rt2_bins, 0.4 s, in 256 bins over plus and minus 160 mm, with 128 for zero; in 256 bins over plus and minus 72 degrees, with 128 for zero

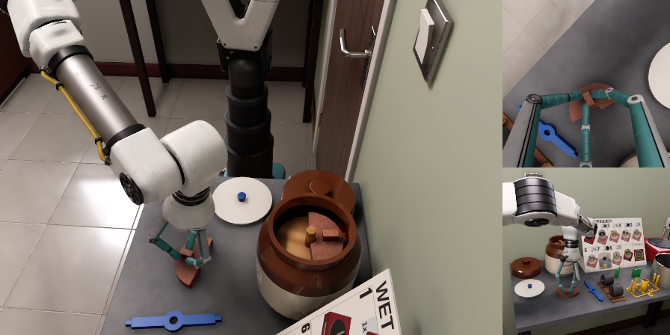R 568 6 32, -2 -19 -98, -42 90 -16, 16, tips 0 -14 199, 14 8 200, -12 5 199. Camera 949 232 703, -68 -16 -72, -22 98 -2

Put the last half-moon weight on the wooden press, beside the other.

0 128 128 137 128 128 128 254 128 128 128 128 128 128 128 128 128
